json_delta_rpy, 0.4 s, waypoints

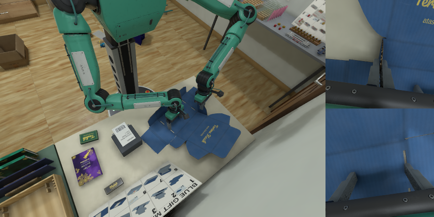R 532 -12 817, 24 4 -97, 18 -98 0, 96. L 566 165 869, 29 4 -95, 16 -99 1, 3. Base. Camera 749 -365 1613, -36 37 -86, 61 79 9

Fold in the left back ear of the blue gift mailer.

{"right": {"position": {"x": 0.8, "y": -2.6, "z": -17.7}, "rotation": {"roll": 0.3, "pitch": 0.1, "yaw": -1.3}}, "left": {"position": {"x": -46.6, "y": -9.4, "z": -18.9}, "rotation": {"roll": 1.2, "pitch": -7.8, "yaw": -1.1}, "grip": 0.00}}
